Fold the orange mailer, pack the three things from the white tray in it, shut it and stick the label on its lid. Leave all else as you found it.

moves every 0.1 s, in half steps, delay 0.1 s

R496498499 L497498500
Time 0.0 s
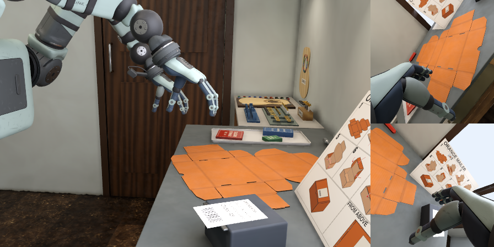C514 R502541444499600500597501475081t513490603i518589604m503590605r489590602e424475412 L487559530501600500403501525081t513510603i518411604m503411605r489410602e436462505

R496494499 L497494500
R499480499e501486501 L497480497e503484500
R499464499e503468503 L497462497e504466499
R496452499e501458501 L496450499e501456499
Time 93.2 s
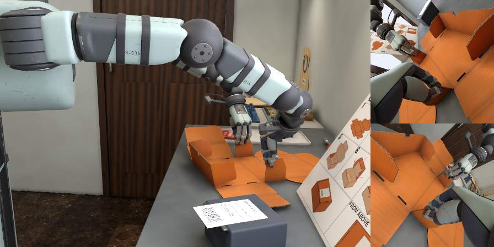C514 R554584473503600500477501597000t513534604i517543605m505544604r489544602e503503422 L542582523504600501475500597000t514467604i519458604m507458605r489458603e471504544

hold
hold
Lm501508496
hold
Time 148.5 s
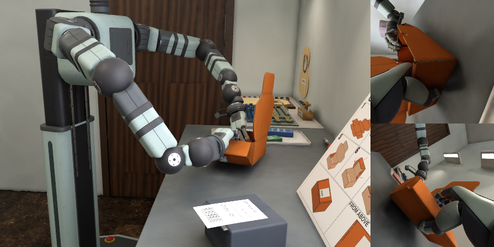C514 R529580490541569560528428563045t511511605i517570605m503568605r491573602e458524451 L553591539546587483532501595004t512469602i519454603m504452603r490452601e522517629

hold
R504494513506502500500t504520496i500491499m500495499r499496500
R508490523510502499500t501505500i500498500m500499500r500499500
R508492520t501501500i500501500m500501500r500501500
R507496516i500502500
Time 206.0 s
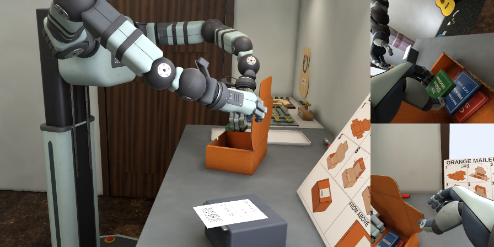C514 R538548470532556576593493465036t512515604i517564605m503564605r489564602e442483442 L541570516507600497541500591040t511487604i518434605m503434605r490434602e526499599

L497568503t501488498i500506499r500502500
L497548503e500540489
L497538503e499534490
L497530503500500500500t501491499i500505500m500502500
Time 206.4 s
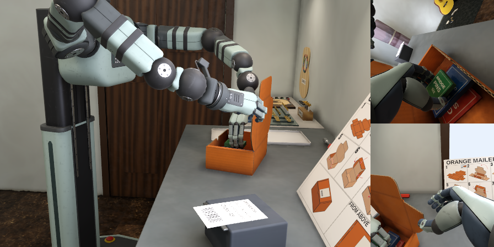C514 R538548470532556576593493465036t512515604i517564605m503564605r489564602e442483442 L541582516506600497541500591040t512487604i518434605m503434605r490434602e526505597

L497516503t500497500i500502500m500501500r500501500
Lt499500500i500499500m500499500r500499500
Lt499501500
Li500499500m500499500r500498500
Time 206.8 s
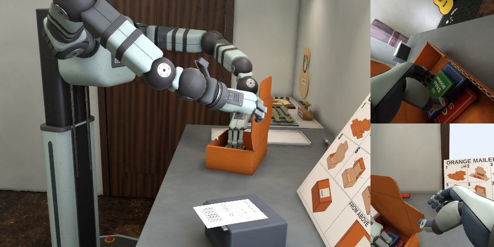C514 R538548470532556576593493465036t512515604i517564605m503564605r489564602e442483442 L541585516506600497541500591043t512489604i518434605m503433605r490434602e525508596

Lt500501500i500499500m500499500
Lt500503500i500496500m500497500r500497500
Lt500506500i500493500m500494500r500494500
Lt501505500i500492500m500495500
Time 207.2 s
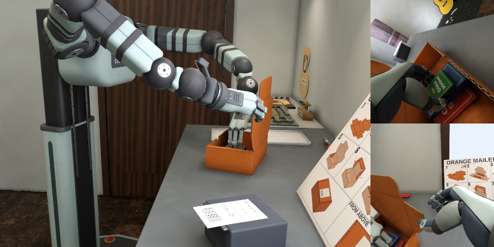C514 R538548470532556576593493465036t512515604i517564605m503564605r489564602e442483442 L541585516506600497541500591047t511491604i518432605m503431605r490431602e525508596

Lt501503500i500496500
Li500499500
Li500501500
hold
Li500501500
hold
Lt500501500i500499500m500498500r500498500
L499500501t500503500i500497500m500496500r500496500
L499504501t500501500i500499500m500498500r500498500
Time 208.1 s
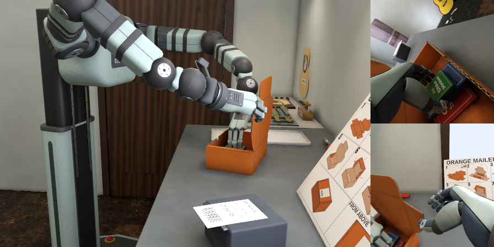C514 R538548470532556576593493465036t512515604i517564605m503564605r489564602e442483442 L541585516506600497541500591057t512495604i518426605m503426605r490425602e525508596

L497516503t500504500i500496500m500496500r500496500
L497524503
L497516500r500498500
hold
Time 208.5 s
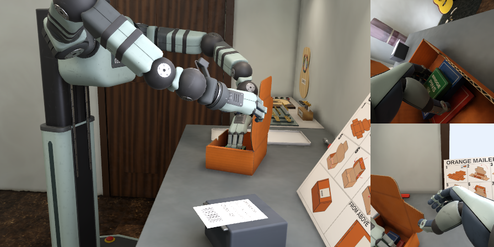C514 R538548470532556576593493465036t512515604i517564605m503564605r489564602e442483442 L541589516506600497541500591064t512499604i518422605m503422605r490422602e525510595

hold
L499498504t500498500i500502500m500502500r500501500
Lt500495500i500505500m500505500r500505500
Lt500491500i500509500m500509500r500508500
Lt500493500i500506500m500507500
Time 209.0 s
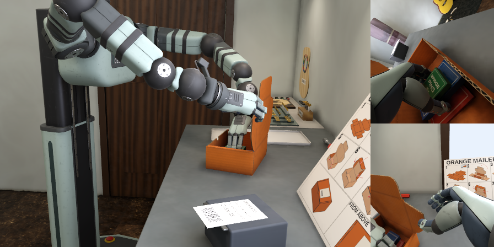C514 R538548470532556576593493465036t512515604i517564605m503564605r489564602e442483442 L541589516506600497541500591061t512498604i518424605m503424605r490423602e525510595

Li500502500m500501500r500505500
Lt501491500i500503500
Lt501487499i500506500m500501499r500501500
hold
